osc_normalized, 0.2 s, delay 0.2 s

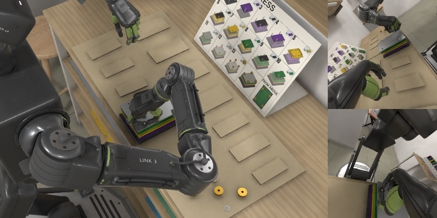R 331 -44 78, -1 0 -100, -91 42 1, 4, tips 17 33 106, 19 59 108, 7 44 68, -10 41 60, -21 40 55. L 437 268 129, 0 -1 -100, -25 97 -1, 30, tips 15 -25 125, 24 -69 126, 6 -70 126, -10 -40 66, -21 -39 60. Base. Camera 3 -709 1191, 30 50 -81, 85 -52 0

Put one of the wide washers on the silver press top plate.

[0.000, 0.000, 0.000, 0.000, 0.000, 0.000, 0.98, 0.000, 0.000, 0.000, 0.000, 0.000, 0.000, 0.000, 0.000, -0.008, 0.000, 0.000, 0.000, 0.001, 0.003, -0.006, 0.000, 0.000, 0.000, 0.000, 0.000, 0.000, 0.39, 0.000, 0.000, 0.000, 0.000, 0.000, 0.000, 0.000, 0.000, 0.000, 0.000, 0.000, 0.000, 0.000, 0.000, 0.000, 0.000, 0.000, 0.000]
